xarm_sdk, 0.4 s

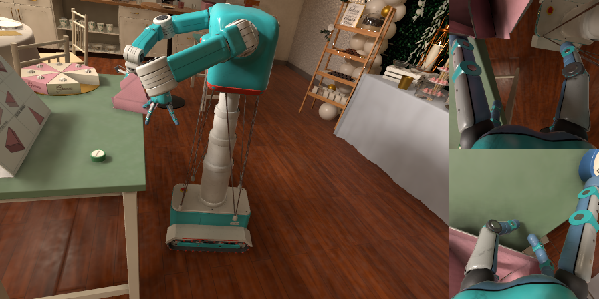R 457 -39 820, 9 -22 -97, -93 -36 -1, 22, tips 0 -18 123, 95 0 109, 0 18 123, -94 0 111. L 303 163 825, 4 -4 -100, -60 -80 1, 126, tips 0 72 123, 93 0 111, 0 -73 123, -96 0 109. Base. Camera 178 1215 1346, -14 -84 -52, -99 7 15
right.set_servo_cartesian([457.2, -38.6, 820.1, -179.6, -13.6, -68.9])
right.set_gripper_position(149)
right.move_thumb(0.0, -17.8, 123.4)
right.move_index(95.4, 0.0, 109.3)
right.move_middle(0.0, 17.7, 122.8)
right.move_ring(-93.6, 0.0, 110.9)
left.set_servo_cartesian([303.2, 163.5, 824.9, 179.3, -3.1, -36.6])
left.set_gripper_position(850)
left.move_thumb(0.0, 72.4, 123.2)
left.move_index(93.1, 0.0, 111.4)
left.move_middle(0.0, -72.7, 123.3)
left.move_ring(-95.8, 0.0, 109.0)
base.move(0.0, 0.0, 0.0)

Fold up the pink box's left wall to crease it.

right.set_servo_cartesian([456.7, -43.7, 810.7, -180.1, -17.1, -68.9])
right.set_gripper_position(146)
right.move_thumb(0.0, -17.7, 122.6)
right.move_index(96.7, 0.0, 107.9)
right.move_middle(0.0, 18.0, 122.9)
right.move_ring(-76.2, 0.0, 121.8)
left.set_servo_cartesian([285.5, 185.0, 845.3, 179.1, -1.5, -30.9])
left.set_gripper_position(848)
left.move_thumb(0.0, 71.9, 123.6)
left.move_index(99.7, 0.0, 103.9)
left.move_middle(0.0, -71.9, 123.3)
left.move_ring(-96.4, 0.0, 108.4)
